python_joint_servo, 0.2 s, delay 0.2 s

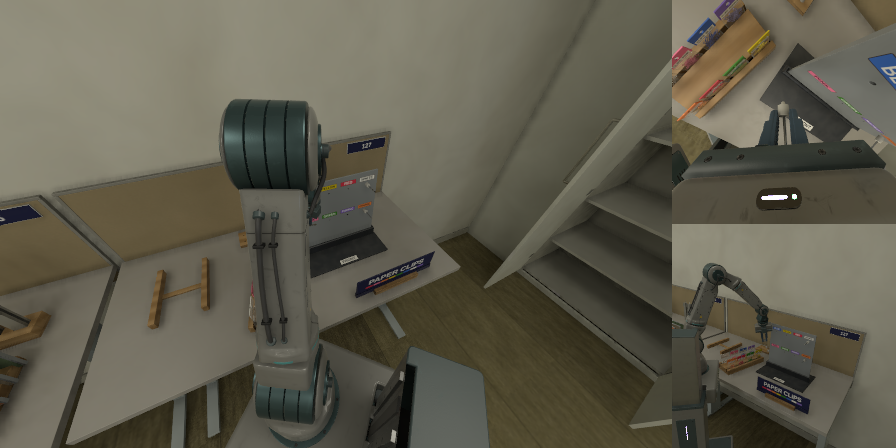R joints 75 15 8 117 3 37 -66, 248 -425 254, 14 -16 -98, -7 -99 15, 14. Torso joints 609. Base. Head -69 43. Camera -47 72 786, 26 -69 -68, -94 -35 0
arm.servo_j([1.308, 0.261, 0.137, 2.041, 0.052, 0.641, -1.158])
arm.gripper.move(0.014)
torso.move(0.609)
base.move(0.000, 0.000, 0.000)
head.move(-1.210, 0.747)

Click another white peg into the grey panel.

arm.servo_j([1.622, 0.332, 0.231, 2.027, 0.376, 0.611, -1.401])
arm.gripper.move(0.007)
base.move(0.000, 0.000, -0.001)
head.move(-1.207, 0.747)
